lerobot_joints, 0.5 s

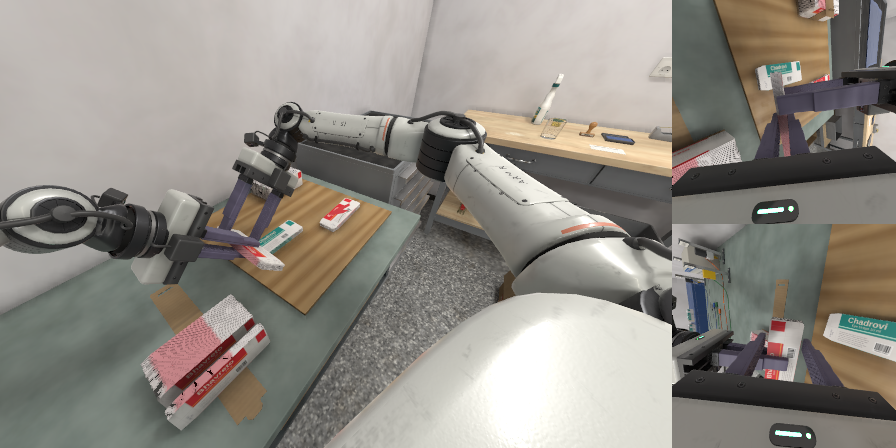R joints 94 35 -94 65 -42 80 11, 536 -93 995, -19 68 -71, 18 -68 -71, 68. L joints 121 16 -128 97 -34 20 57, 498 -97 988, 18 -68 -71, 18 -69 70, 14. Torso joints 334. Base. Camera 139 -50 1313, 62 -46 -64, -59 -81 0
{"right_j1.pos": 94.2, "right_j2.pos": 34.9, "right_j3.pos": -93.9, "right_j4.pos": 65.2, "right_j5.pos": -42.3, "right_j6.pos": 79.7, "right_j7.pos": 11.1, "right_grip.pos": 53, "left_j1.pos": 121.1, "left_j2.pos": 16.1, "left_j3.pos": -127.7, "left_j4.pos": 97.1, "left_j5.pos": -34.1, "left_j6.pos": 19.9, "left_j7.pos": 56.7, "left_grip.pos": 11, "t1.pos": 333.9, "forward.pos": 0.0, "left.pos": 0.0, "turn_left.pos": 0.0}

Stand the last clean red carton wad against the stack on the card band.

{"right_j1.pos": 98.5, "right_j2.pos": 38.0, "right_j3.pos": -94.2, "right_j4.pos": 67.2, "right_j5.pos": -44.3, "right_j6.pos": 83.4, "right_j7.pos": 13.1, "right_grip.pos": 53, "left_j1.pos": 122.1, "left_j2.pos": 17.1, "left_j3.pos": -125.8, "left_j4.pos": 100.0, "left_j5.pos": -34.7, "left_j6.pos": 25.3, "left_j7.pos": 53.6, "left_grip.pos": 8, "t1.pos": 333.8, "forward.pos": -0.1, "left.pos": 0.0, "turn_left.pos": 0.0}
